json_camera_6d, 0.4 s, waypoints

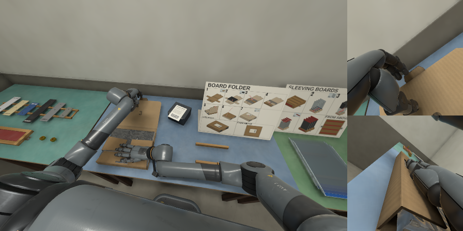R -217 243 643, -42 53 74, -89 -42 -20, 27, tips 54 104 74, 33 143 96, 6 153 101, -22 145 96. L -235 -98 773, 4 43 90, -12 90 -43, 55, tips 17 -12 124, 27 -82 124, 6 -84 124, -16 -83 121. Base. Head 12 50. Camera 1421, 0 -64 -77
{"right": {"position": [-0.217, 0.243, 0.643], "rotation": [-0.205, 0.740, -0.641, -0.886, -0.418, -0.200], "gripper": 0.027, "thumb": [0.054, 0.104, 0.074], "index": [0.033, 0.143, 0.096], "middle": [0.006, 0.153, 0.101], "ring": [-0.022, 0.145, 0.096]}, "left": {"position": [-0.235, -0.098, 0.773], "rotation": [0.992, 0.086, -0.087, -0.115, 0.897, -0.427], "gripper": 0.055, "thumb": [0.017, -0.012, 0.124], "index": [0.027, -0.082, 0.124], "middle": [0.006, -0.084, 0.124], "ring": [-0.016, -0.083, 0.121]}, "base": [0.000, 0.000, 0.000], "head": [0.210, 0.874]}

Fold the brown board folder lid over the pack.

{"right": {"position": [-0.212, 0.252, 0.655], "rotation": [-0.211, 0.742, -0.636, -0.906, -0.393, -0.159], "gripper": 0.012, "thumb": [0.053, 0.104, 0.074], "index": [0.032, 0.137, 0.103], "middle": [0.006, 0.147, 0.107], "ring": [-0.021, 0.142, 0.099]}, "left": {"position": [-0.280, -0.112, 0.812], "rotation": [0.993, 0.085, -0.086, -0.121, 0.755, -0.644], "gripper": 0.048, "thumb": [0.017, -0.017, 0.123], "index": [0.027, -0.078, 0.124], "middle": [0.006, -0.080, 0.124], "ring": [-0.015, -0.076, 0.121]}, "base": [0.000, 0.000, 0.000], "head": [0.208, 0.873]}
